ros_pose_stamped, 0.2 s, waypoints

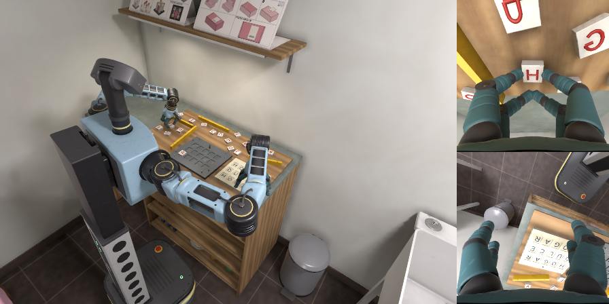R 392 -343 163, 0 0 -100, -50 86 0, 112, tips 19 -66 131, 19 66 131, -19 66 131, -19 -66 131. L 497 426 35, -1 29 -96, -100 -4 0, 23, tips 19 19 130, 19 -20 131, -19 -5 126, -19 5 126. Base. Camera -237 -790 967, 56 53 -64, 72 -69 5
right_pose: {position: {x: 0.3923, y: -0.3429, z: 0.1632}, orientation: {x: 0.260, y: -0.966, z: -0.001, w: 0.002}}
right_gripper: {position: 0.1117}
right_thumb: {thumb_x: 0.0186, thumb_y: -0.0660, thumb_z: 0.1311}
right_index: {index_x: 0.0186, index_y: 0.0659, index_z: 0.1311}
right_middle: {middle_x: -0.0186, middle_y: 0.0660, middle_z: 0.1311}
right_ring: {ring_x: -0.0186, ring_y: -0.0659, ring_z: 0.1311}
left_pose: {position: {x: 0.4967, y: 0.4261, z: 0.0351}, orientation: {x: -0.714, y: 0.685, z: 0.104, w: 0.102}}
left_gripper: {position: 0.0234}
left_thumb: {thumb_x: 0.0186, thumb_y: 0.0192, thumb_z: 0.1301}
left_index: {index_x: 0.0186, index_y: -0.0203, index_z: 0.1310}
left_middle: {middle_x: -0.0186, middle_y: -0.0052, middle_z: 0.1261}
left_ring: {ring_x: -0.0186, ring_y: 0.0051, ring_z: 0.1261}
base: {forward: 0.0000, left: 0.0000, turn_left: 0.000}

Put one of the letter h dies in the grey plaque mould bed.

right_thumb: {thumb_x: 0.0186, thumb_y: -0.0658, thumb_z: 0.1312}
right_index: {index_x: 0.0186, index_y: 0.0657, index_z: 0.1312}
right_middle: {middle_x: -0.0186, middle_y: 0.0657, middle_z: 0.1312}
right_ring: {ring_x: -0.0186, ring_y: -0.0657, ring_z: 0.1312}
left_pose: {position: {x: 0.4967, y: 0.4253, z: 0.0385}, orientation: {x: -0.714, y: 0.685, z: 0.104, w: 0.102}}
left_gripper: {position: 0.0084}
left_thumb: {thumb_x: 0.0186, thumb_y: -0.0075, thumb_z: 0.1169}
left_index: {index_x: 0.0186, index_y: 0.0216, index_z: 0.1060}
left_middle: {middle_x: -0.0186, middle_y: 0.0192, middle_z: 0.1090}
left_ring: {ring_x: -0.0186, ring_y: -0.0193, ring_z: 0.1090}
